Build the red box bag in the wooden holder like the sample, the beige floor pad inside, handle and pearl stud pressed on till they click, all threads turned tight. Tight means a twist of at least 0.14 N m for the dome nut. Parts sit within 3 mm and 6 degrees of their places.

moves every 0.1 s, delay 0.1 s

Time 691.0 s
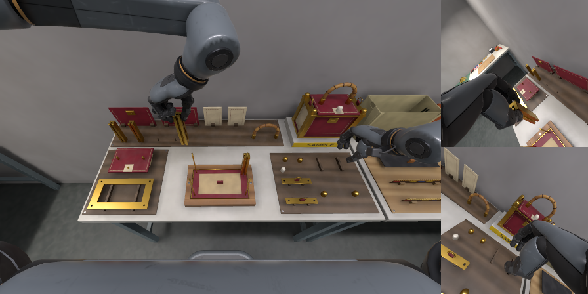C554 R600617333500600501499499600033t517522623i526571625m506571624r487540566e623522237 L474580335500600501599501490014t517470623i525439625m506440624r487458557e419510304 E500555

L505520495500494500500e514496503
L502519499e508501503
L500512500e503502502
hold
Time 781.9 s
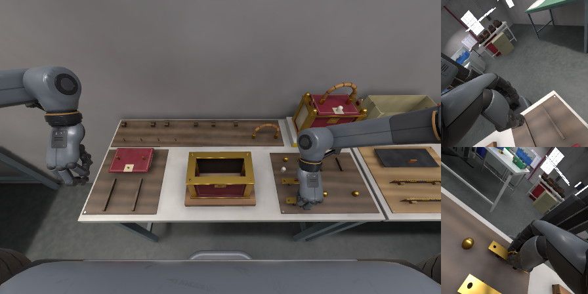C554 R572650307500600501501501400004t517534624i524554625m506554625r487540567e610539293 L407607311500600501500499600033t516478624i526429625m506429624r487460567e379524265 E500555

Rt502517494m500494497
Rr500500497
Rt502515495r500500497
Rr500500497
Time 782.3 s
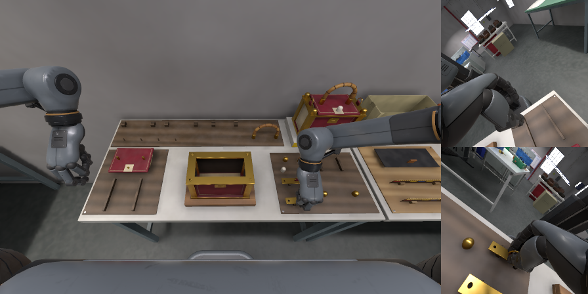C554 R572650307500600501501501400001t516537623i524554625m506555624r487540563e610539293 L407607311500600501500499600033t516478624i526429625m506429624r487460567e379524265 E500555

R500498500r500500497
R500495500
R500487500500501500500i499491497r500501497
R499477500
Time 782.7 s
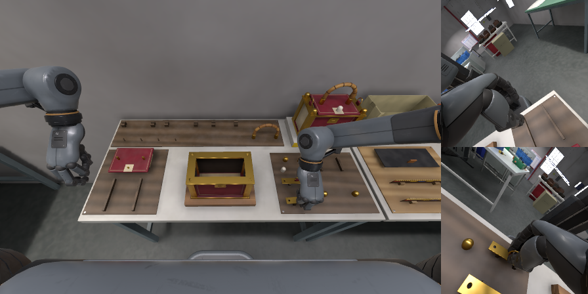C554 R572648306500600501501501400001t516537623i524554625m506555624r487540559e611539292 L407607311500600501500499600033t516478624i526429625m506429624r487460567e379524265 E500555

R491465502500504501500
R482457503499509500500r500501499
R470458505499517500500
R459463507499522500500e497488500
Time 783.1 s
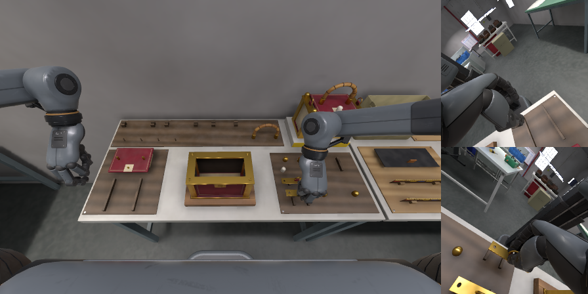C554 R566633307500600501491501400001t516537623i524554625m506555624r487542557e613532288 L407607311500600501500499600033t516478624i526429625m506429624r487460567e379524265 E500555

R454465508499524500500e495489503
R453465509499525501500e496490502 L500500500
R453465508499526501500e496492502
R453466508499526501500e496491502
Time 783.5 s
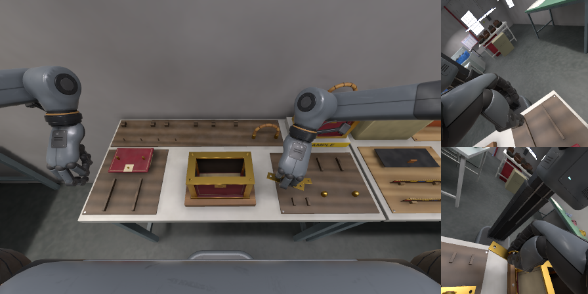C554 R547617310499600500457499410001t516537623i524554625m506555624r487542557e612527288 L408607311500600501500499600033t516478624i526429625m506429624r487460567e379524265 E500555

R451469508499526501500e493491505
R449472509499526502500e491491507
R446478509499526502500
R444485509500527502500
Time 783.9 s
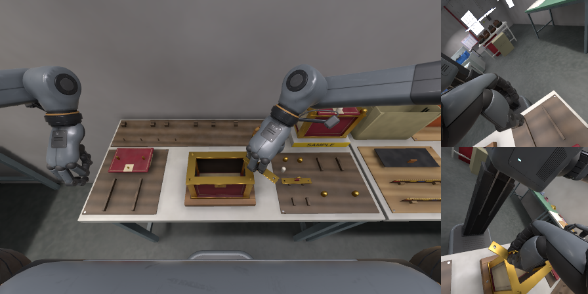C554 R526604314498600498426497433001t516537623i524554625m506555624r487542557e609523290 L407607311500600501500499600033t516478624i526429625m506429624r487460567e379524265 E500555

R442492510500527501500
R441497510500526501500
R441499510500525502500
R443501510501525502500
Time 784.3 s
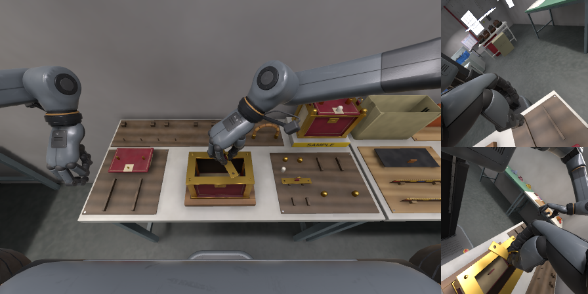C554 R501601318497600499406496465001t516537623i524554625m506555624r487542557e599521298 L407607311500600501500499600033t516478624i526429625m506429624r487460567e379524265 E500555

R449504508501522502500
R458507506501518502500
R472514505501512502500t503515495r500501500
R485521504501507501500
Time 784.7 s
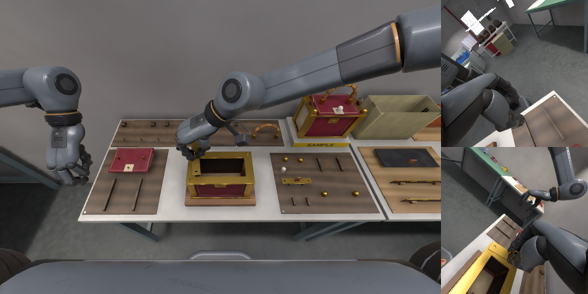C554 R481603321494600500400494494001t516537623i524554625m506555624r487542557e584516306 L408607311500600501500499600033t516478624i526429625m506429624r487460567e380524265 E500555

R494524502501504501500
R498521501
R500513500
hold
